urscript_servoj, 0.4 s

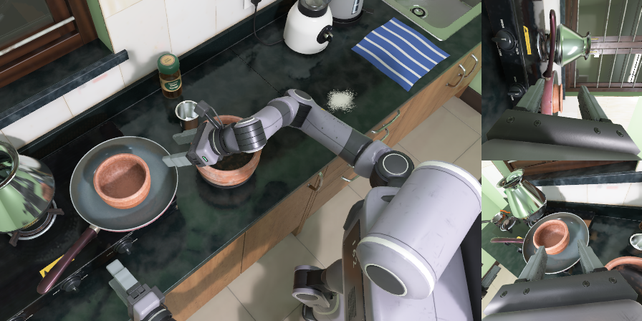R joints 83 41 -51 107 -137 95 61, 572 -246 300, 83 -8 -55, -18 -97 -13, 60. L joints 47 4 -19 82 -132 41 56, 666 38 219, 75 -65 -3, -11 -18 98, 66. Torso joints 304. Camera 402 294 1196, 1 -51 -86, -100 -8 3
servoj([1.4560, 0.7237, -0.8914, 1.8670, -2.3889, 1.6562, 1.0567]) # right
rq_move(93) # right
servoj([0.8199, 0.0619, -0.3346, 1.4379, -2.2998, 0.7173, 0.9721]) # left
rq_move(75) # left
set_torso([0.304])

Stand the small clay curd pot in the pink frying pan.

servoj([1.4589, 0.7217, -0.8903, 1.8681, -2.3838, 1.6633, 1.0578]) # right
servoj([0.8175, 0.0645, -0.3335, 1.4410, -2.2951, 0.7179, 0.9706]) # left
